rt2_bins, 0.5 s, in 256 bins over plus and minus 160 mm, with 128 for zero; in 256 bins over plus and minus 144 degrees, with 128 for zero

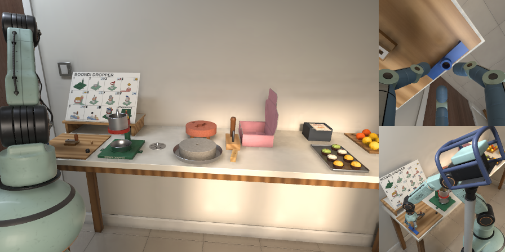R 341 373 88, 0 -1 -100, -45 89 -1, 38, tips 0 -28 147, 23 13 146, -23 13 146. Base. Camera -555 -659 525, 91 26 -33, 28 -96 0

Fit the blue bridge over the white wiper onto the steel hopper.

0 127 133 113 128 128 128 183 128 128 128 128 128 128 128 128 128 128 128 128
